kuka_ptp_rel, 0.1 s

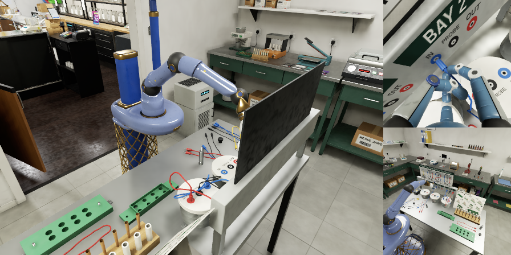R joints 14 48 27 70 -66 38 -149, 792 -58 205, 64 -28 -72, -77 -30 -57, 15, tips 0 28 102, 8 4 143, -9 4 143. Torso joints 581. Base. Camera 1103 -832 794, -56 65 -51, 75 66 2

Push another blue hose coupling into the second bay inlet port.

PTP_REL {A1 -1.55, A2 -1.13, A3 -3.68, A4 2.71, A5 -5.27, A6 -4.50, A7 7.96}
GRIP(0.7)
